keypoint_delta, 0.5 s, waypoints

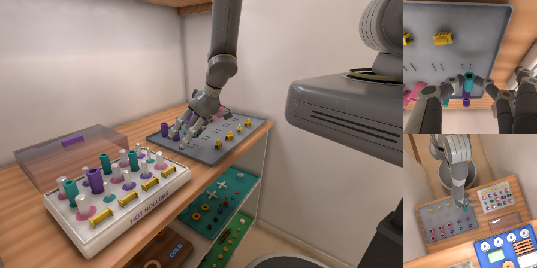R -28 313 680, -32 92 21, -62 -4 -78, 18, tips 0 -23 176, 30 104 172, 0 18 178, -30 104 172. Base. Camera 392, -1 43 90, 100 2 0

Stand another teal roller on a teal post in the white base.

R473487497519510472536511498t500507498i500493503m500490497r500493503 B500500500
